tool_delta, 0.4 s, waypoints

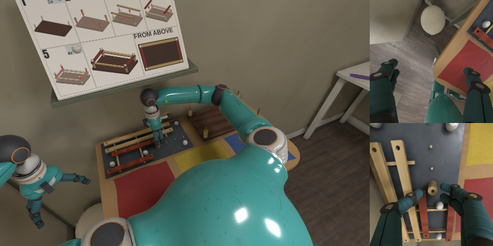R -150 655 582, -1 100 0, 41 0 -91, 33, tips 0 -26 145, 12 25 146, -12 25 146. L -376 535 239, 0 100 1, 60 -1 80, 126, tips 0 75 145, 12 -74 147, -12 -74 147. Base. Camera 719, -2 69 72, 100 3 0

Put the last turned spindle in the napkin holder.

R496500503500500500501t500500500i500500500m500500500 L500500500 B500500500
